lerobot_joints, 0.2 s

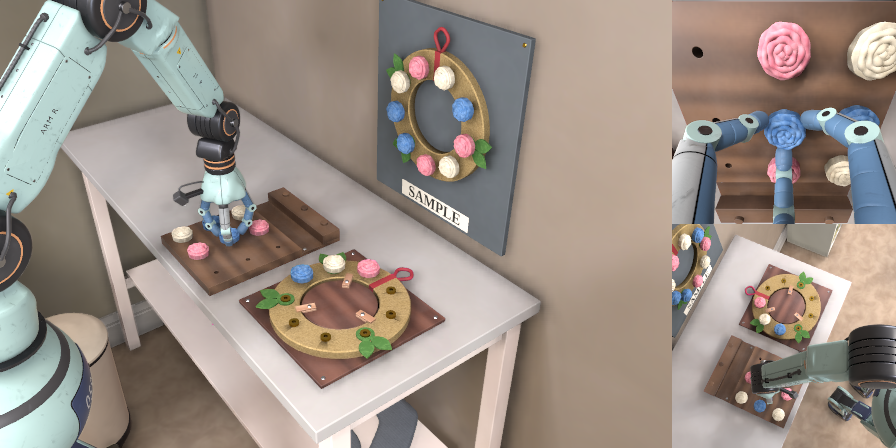R joints -40 32 109 -11 32 -31, 338 307 23, 0 0 -100, 17 99 0, 37, tips 0 -25 146, 23 14 146, -23 13 146. Torso joints 256. Base. Camera 253 -861 790, 22 81 -55, 96 -27 -2
{"j1.pos": -40.2, "j2.pos": 31.9, "j3.pos": 109.3, "j4.pos": -11.0, "j5.pos": 32.4, "j6.pos": -31.0, "grip.pos": 26, "thumb_x.pos": 0.0, "thumb_y.pos": -25.3, "thumb_z.pos": 146.1, "index_x.pos": 23.2, "index_y.pos": 13.6, "index_z.pos": 146.3, "middle_x.pos": -23.3, "middle_y.pos": 13.3, "middle_z.pos": 145.8, "t1.pos": 255.5, "forward.pos": 0.0, "left.pos": 0.0, "turn_left.pos": 0.0}

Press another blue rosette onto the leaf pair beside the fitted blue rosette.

{"j1.pos": -40.4, "j2.pos": 29.0, "j3.pos": 109.3, "j4.pos": -10.2, "j5.pos": 35.3, "j6.pos": -31.8, "grip.pos": 15, "thumb_x.pos": 0.0, "thumb_y.pos": -18.1, "thumb_z.pos": 143.4, "index_x.pos": 12.9, "index_y.pos": 7.1, "index_z.pos": 141.9, "middle_x.pos": -13.3, "middle_y.pos": 7.8, "middle_z.pos": 141.5, "t1.pos": 255.6, "forward.pos": 0.0, "left.pos": 0.0, "turn_left.pos": 0.0}
